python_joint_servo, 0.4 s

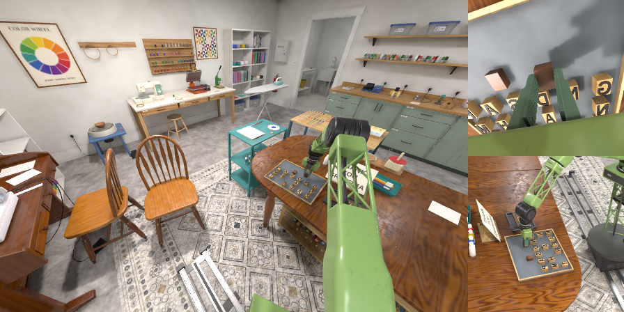R joints -3 64 72 0 44 26, 1056 45 44, 0 0 -100, -39 -92 0, 25. Torso joints 702. Base. Camera 21 228 878, 75 31 -59, 38 -93 0
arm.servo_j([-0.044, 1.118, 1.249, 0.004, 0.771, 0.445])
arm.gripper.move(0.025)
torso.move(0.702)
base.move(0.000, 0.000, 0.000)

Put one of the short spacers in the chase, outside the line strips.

arm.servo_j([0.038, 1.062, 1.348, 0.006, 0.730, 0.362])
arm.gripper.move(0.012)
